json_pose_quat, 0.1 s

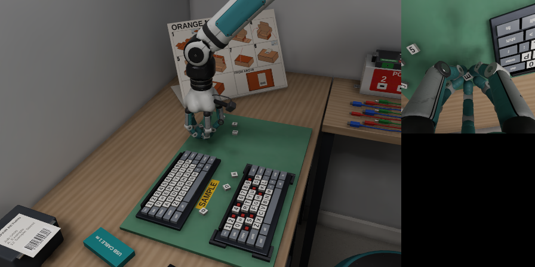R 705 166 56, 0 0 -100, 90 44 0, 17, tips 0 -17 146, 15 -5 146, 10 14 146, -9 13 146, -15 -5 146. Camera 269 909 625, 43 -71 -55, -87 -49 -4
{"arm": {"position": [0.705, 0.166, 0.056], "rotation": [0.001, -0.531, -0.847, 0.001], "gripper": 0.017, "thumb": [0.000, -0.017, 0.146], "index": [0.015, -0.005, 0.146], "middle": [0.010, 0.014, 0.146], "ring": [-0.009, 0.013, 0.146], "little": [-0.015, -0.005, 0.146]}}

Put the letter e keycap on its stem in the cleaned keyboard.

{"arm": {"position": [0.668, 0.203, 0.059], "rotation": [0.001, -0.443, -0.896, 0.002], "gripper": 0.015, "thumb": [0.000, -0.016, 0.147], "index": [0.016, -0.005, 0.147], "ring": [-0.008, 0.012, 0.146]}}
